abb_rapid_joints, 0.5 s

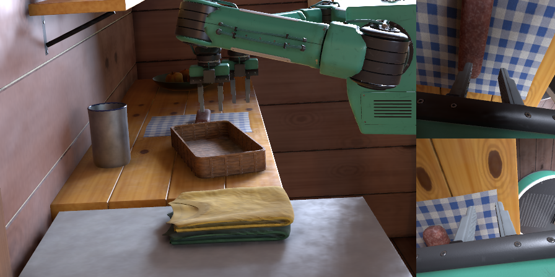R joints 93 62 -92 116 -89 90 -51, 516 -307 846, 0 0 -100, -96 -26 0, 30. L joints 102 -1 -103 80 104 -80 4, 559 -133 858, 0 0 -100, -97 -26 0, 41. Torso joints 488. Base. Camera -13 1717 1261, 29 -92 -25, -96 -29 -6
T_ROB_R: MoveAbsJ [92.7,61.7,-91.9,115.5,-88.9,89.6,-51.5], vmax, fine, tool0;
T_ROB_R: g_MoveTo 30.0;
T_ROB_L: MoveAbsJ [102.4,-1.2,-102.7,79.9,104.4,-79.6,3.6], vmax, fine, tool0;
T_ROB_L: g_MoveTo 41.1;
Set_torso [488.3];
Set_base [0.0,0.0,0.0];

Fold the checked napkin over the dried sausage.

T_ROB_R: MoveAbsJ [91.4,60.7,-92.4,116.1,-90.2,88.4,-49.9], vmax, fine, tool0;
T_ROB_L: MoveAbsJ [104.2,4.5,-102.7,99.0,102.5,-76.6,16.7], vmax, fine, tool0;
T_ROB_L: g_MoveTo 30.6;
Set_torso [486.9];
Set_base [0.0,-0.1,0.0];
